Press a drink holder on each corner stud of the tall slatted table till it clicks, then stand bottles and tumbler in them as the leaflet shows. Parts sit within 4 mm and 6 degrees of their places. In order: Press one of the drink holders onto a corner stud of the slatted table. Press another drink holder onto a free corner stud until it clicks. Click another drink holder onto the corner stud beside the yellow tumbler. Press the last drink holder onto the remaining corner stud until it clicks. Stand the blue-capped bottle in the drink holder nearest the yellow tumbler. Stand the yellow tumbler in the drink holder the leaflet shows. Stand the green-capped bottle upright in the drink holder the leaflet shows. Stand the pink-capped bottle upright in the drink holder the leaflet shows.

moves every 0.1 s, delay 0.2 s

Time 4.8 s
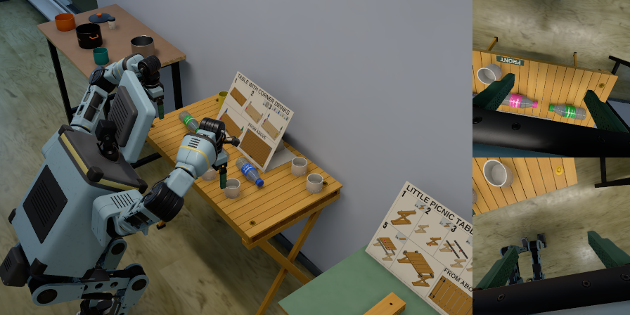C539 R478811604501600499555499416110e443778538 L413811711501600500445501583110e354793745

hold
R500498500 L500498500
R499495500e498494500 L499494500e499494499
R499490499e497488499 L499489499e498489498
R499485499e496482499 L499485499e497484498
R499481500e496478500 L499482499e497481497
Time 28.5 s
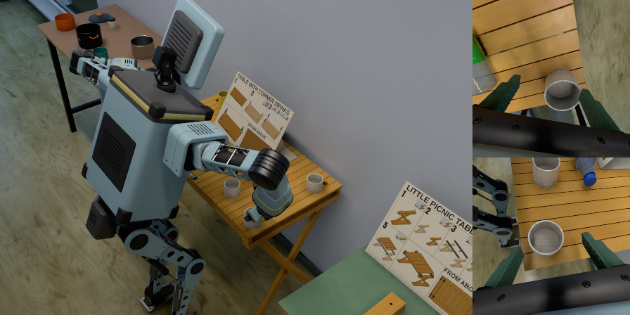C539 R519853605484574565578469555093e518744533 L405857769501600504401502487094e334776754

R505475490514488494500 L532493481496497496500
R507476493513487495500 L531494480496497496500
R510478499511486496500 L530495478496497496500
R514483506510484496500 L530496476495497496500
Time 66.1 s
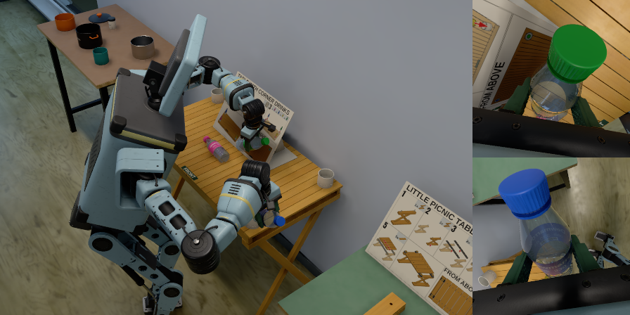C539 R526813552523597500417520447056e474777488 L520845691503599514446514417056e471783743

L543495464492492486500e519502478
L544495465492492487500e519502476
L545495466492492487500e518504475
L545496466492492486500e517506474
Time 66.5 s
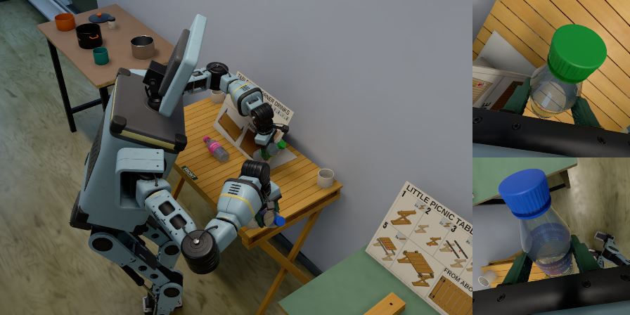C539 R526813552523597500417520447056e474777488 L541843673523597503461512409056e480784733

L546496467492492486500
L547496469492492486500
L548496471492492487500
L546497472492492487500
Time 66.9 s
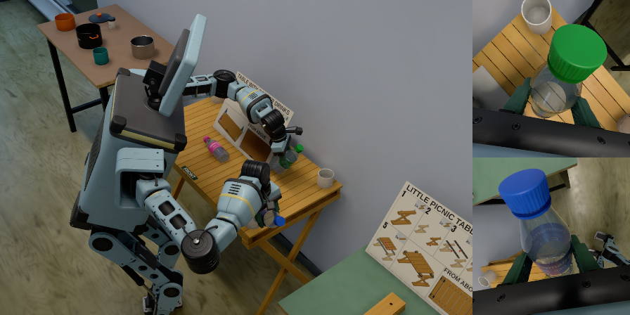C539 R526813552523597500417520447056e474777488 L558842660539592496473507404056e487787721

L540497477493493488500
L531497483495495490500
L518497491
L506499498499499498500
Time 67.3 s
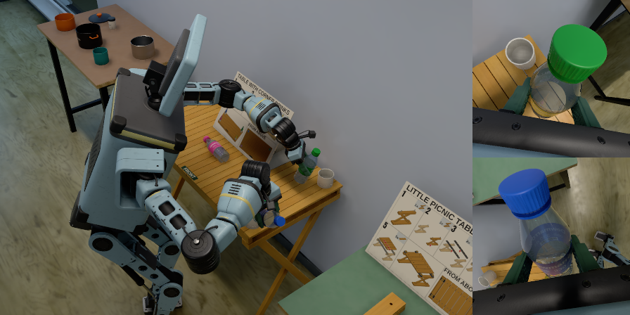C539 R526813552523597500417520447056e474777488 L576841649554584491484500401056e491791709

hold
hold
hold
hold
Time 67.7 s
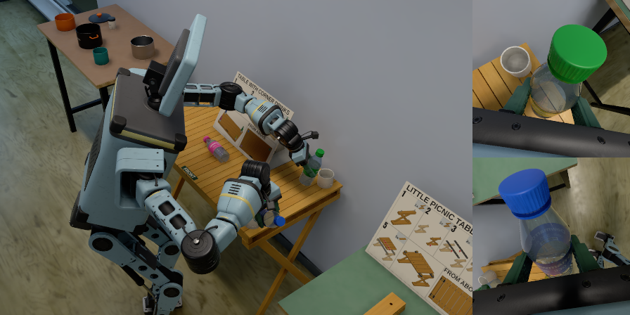C539 R526813552523597500417520447056e474777488 L577841649555583491485500401056e492791708

L500498501
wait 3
L513498512500500494500
L526498524499500489500
L530499530498500488500
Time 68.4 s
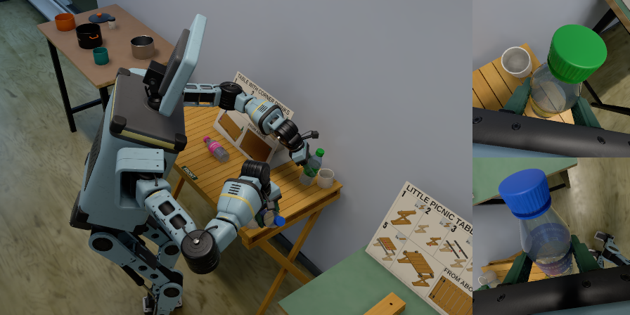C539 R526813552523597500417520447056e474777488 L579841651558581491485500401056e491791708

L528498528498500488500
L524499524499500488500
L520501520499500488500
L517504516499500492500e499503501
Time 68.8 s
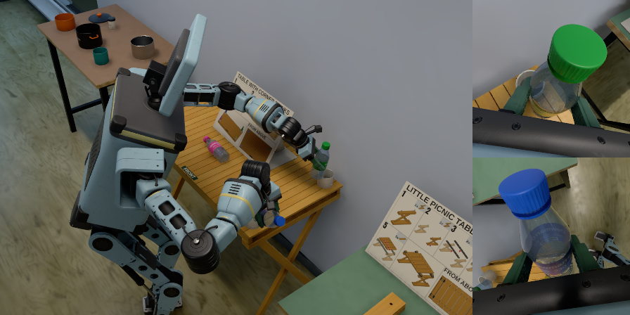C539 R526813552523597500417520447056e474777488 L590841661569572489485500401056e489794712

L514507512
L508509506
L501514502
L499517500
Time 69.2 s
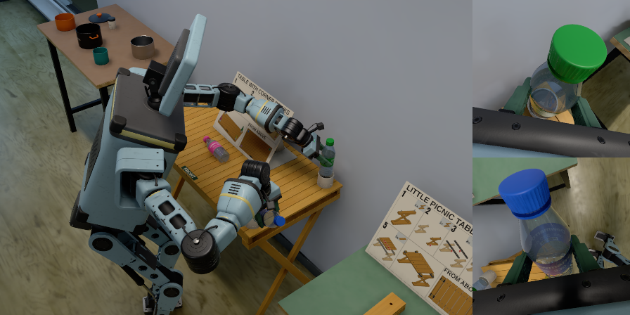C539 R526813552523597500417520447056e474777488 L597844668575565489485501401056e489795711

L499519500
L500520500
L500518500
L499510500
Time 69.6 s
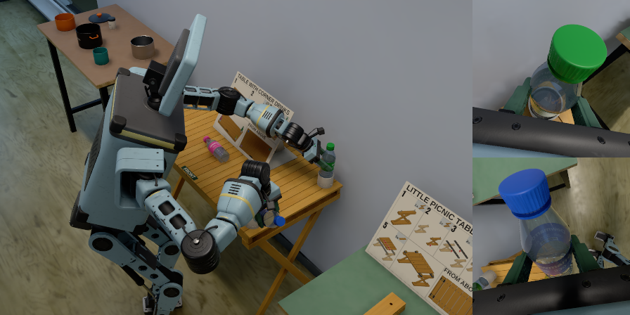C539 R526813552523597500417520447056e474777488 L597853668575565489485501401056e489800708

hold
hold
hold
L499502500
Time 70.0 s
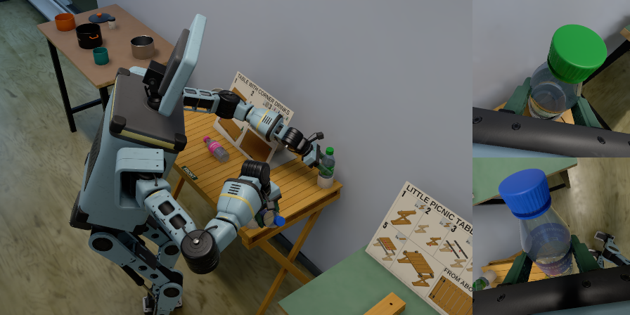C539 R526813552523597500417520447056e474777488 L597854668576564489485501401056e489801707

L499501500500500501527
hold
hold
hold
L498498501
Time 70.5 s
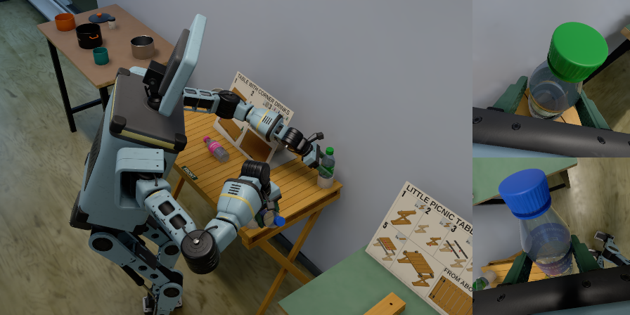C539 R526813552523597500417520447056e474777488 L597855668575565489485501401083e489801707

L487489502
L474479504500502501500
L461475504502507503500
L452477503503513505500e481480547
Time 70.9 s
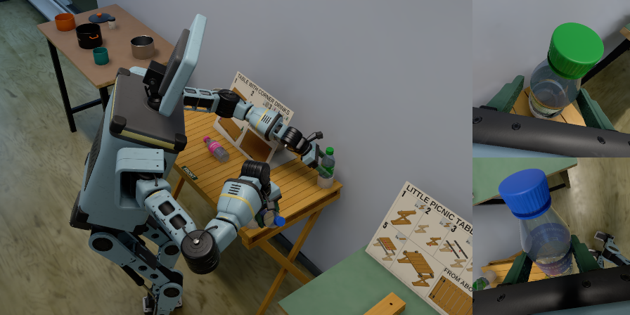C539 R526813552523597500417520447056e474777488 L593852668575565489484501401083e486800715

L447480502503516506500e479478545
L445483501503516506500e477480540
L444486501503516506500e476482535
L443488504503517507500e475482533
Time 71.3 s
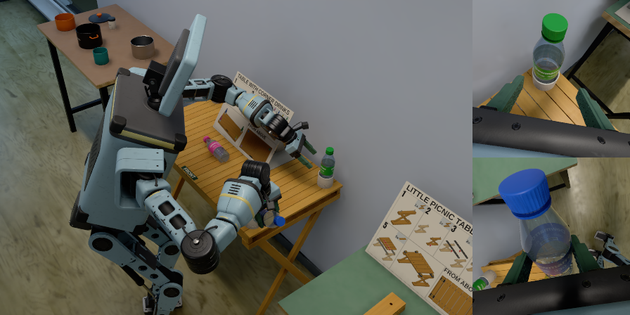C539 R526813552523597500417520447056e474777488 L573842669568570478466504406083e477792734

L443491509504517507500e472484532
L444495514504517507500e469486530
L445498518503517506500e465487529
L446502522503516506500
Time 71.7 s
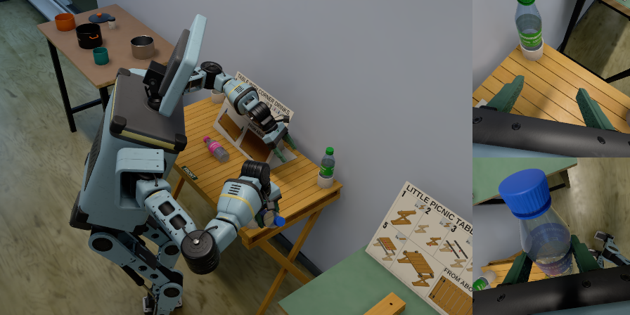C539 R526813552523597500417520447056e474777488 L546837673553578467442505419083e465785748

L448505526503516507500
L450506529503517507500
L452509532503516506500
L453510533503515506500
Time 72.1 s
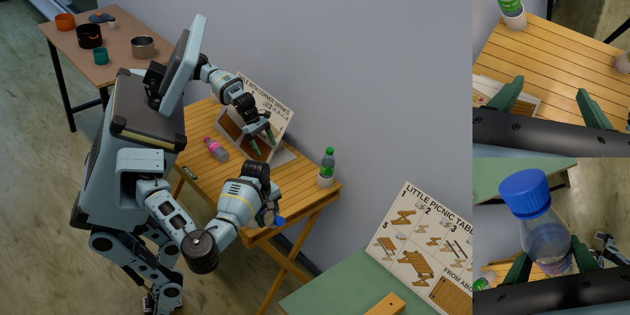C539 R526813552523597500417520447056e474777488 L526838682539583460426503433083e448781759

L455511535502510504500
L457512535
L457511535
L457511536
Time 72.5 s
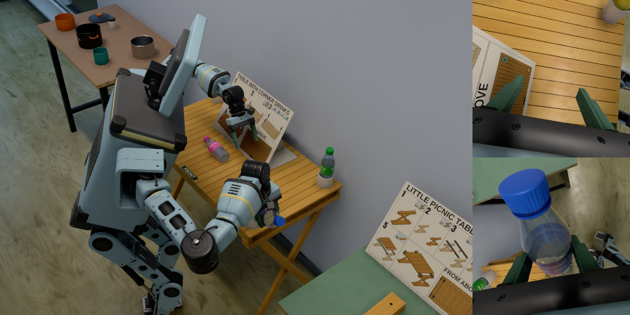C539 R526813552523597500417520447056e474777488 L506843696527587458416501447083e428779765

L458511535
L459511535
L460511534
L461511533e456491492
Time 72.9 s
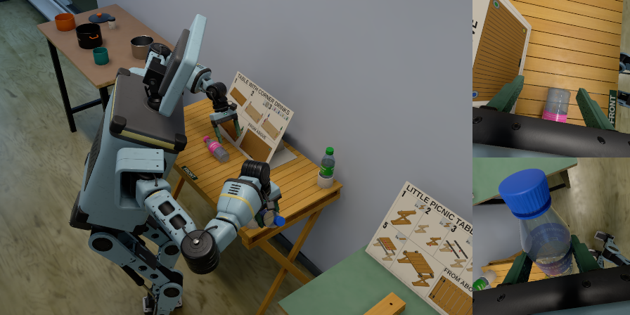C539 R526813552523597500417520447056e474777488 L488848712527587458415500447083e405775766

L466509529
L473507523
L484504513
hold
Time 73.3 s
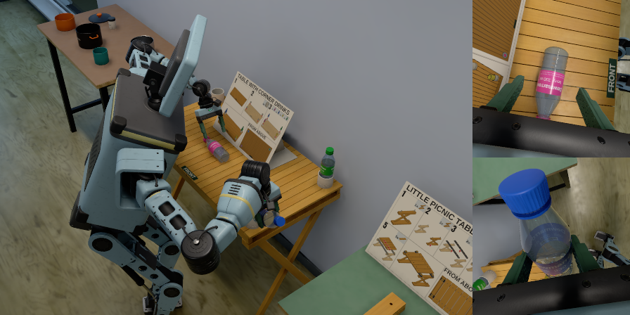C539 R526813552523597500417520447056e474777488 L471852726527587458415500447083e388771763

hold
hold
L506515494
L512530487
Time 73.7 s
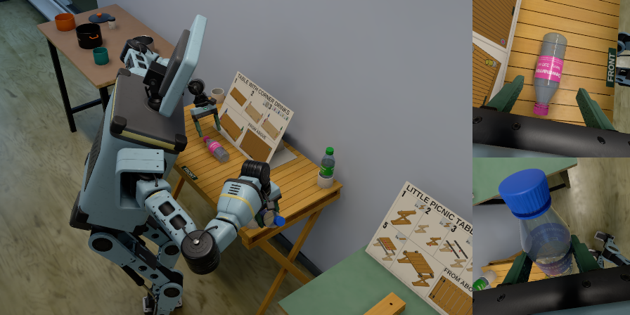C539 R526813552523597500417520447056e474777488 L470852727527587458415500447083e387770762

L514536484
L512533485
L509529486
L507523488
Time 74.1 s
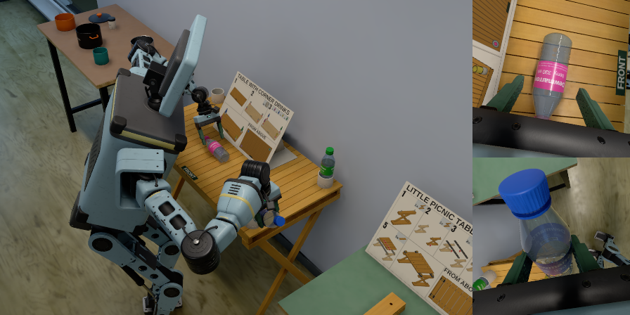C539 R526813552523597500417520447056e474777488 L475866721526587458415500447083e401775766

L504513493
hold
hold
L499499500499500500460
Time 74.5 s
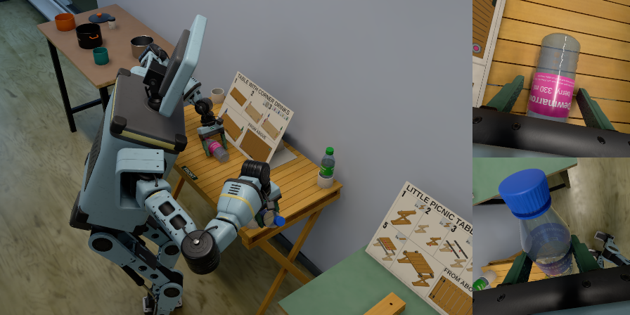C539 R526813552523597500417520447056e474777488 L477873718526587458415500447083e407778766

L500500500499500500460
L500500501500500500460
L500500500500500500460
L500500500500500500490
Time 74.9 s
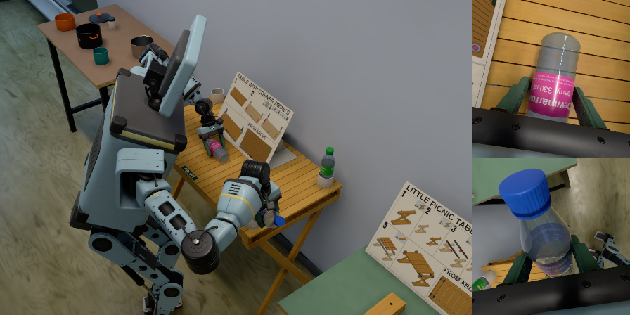C539 R526813552523597500417520447056e474777488 L477873718526586457415500447056e407778766

L500500500500500500490
L500498500500499500490
L500489501501498502500
L499478501501496505500
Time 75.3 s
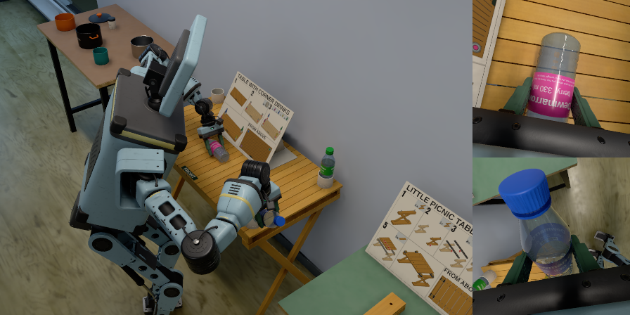C539 R526813552523597500417520447056e474777488 L477873718527587457416499446056e407778766

L499475501501492509500
L498477501500490512500
L498479501500489514500
L498479501501489514500
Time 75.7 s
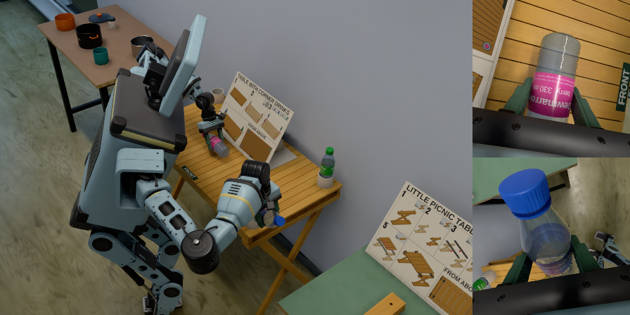C539 R526813552523597500417520447056e474777488 L476863718520590461422490438056e404776766

L498479500501489514500
L498479500501489514500
L498480500500489514500
L498480500500489514500
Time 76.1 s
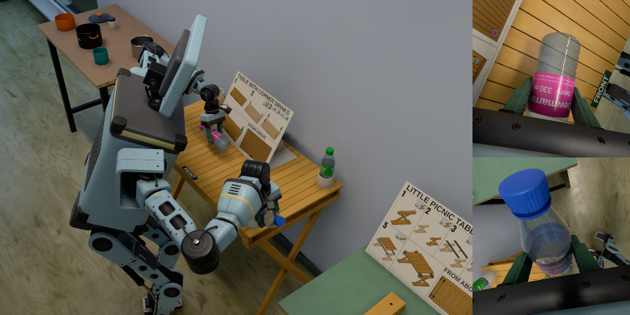C539 R526813552523597500417520447056e474777488 L475853719505593465440475424056e406775766

L499479500501489514500
L498479500501489514500
L498479500501489514500
L498479500501489514500
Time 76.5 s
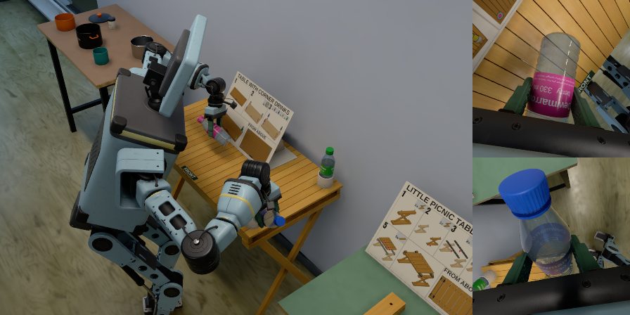C539 R526813552523597500417520447056e474777488 L475846719493593465458466416056e410776767

L498479500501489514500
L498478500501489514500
L498478500501489514500
L498480499501489513500
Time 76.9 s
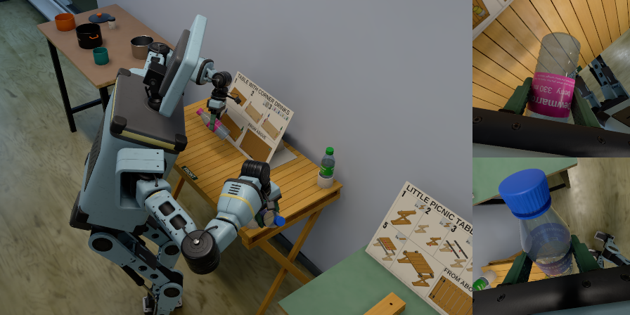C539 R526813552523597500417520447056e474777488 L473835719477590464484460410056e414776767

L499488499500493508500
L500496500
hold
hold
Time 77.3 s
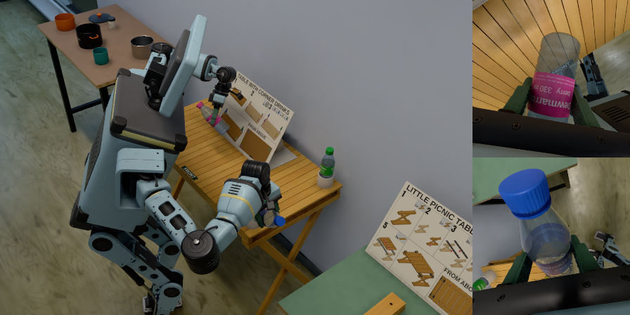C539 R526813552523597500417520447056e474777488 L473831718472588462496459409056e417776767

hold
hold
hold
L499500499
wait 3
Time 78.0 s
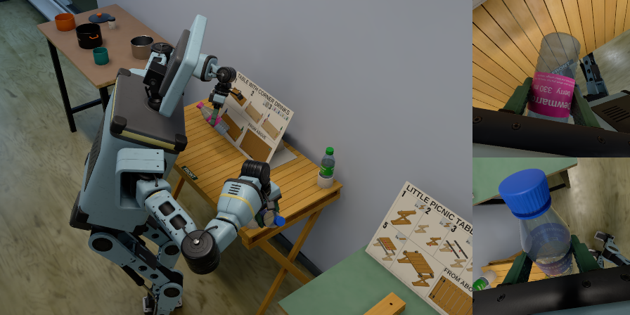C539 R526813552523597500417520447056e474777488 L473832718472588462495459409056e417776767

B500501502
B501501507
L500499501 B502502515
B503504523
B503505531
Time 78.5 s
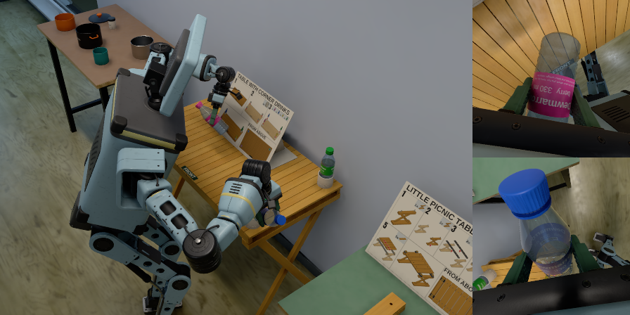C539 R528813555523597501418520446056e477777490 L471832720473588461497459409056e414776767

B504506538
B505507545
B506509552
B506510558
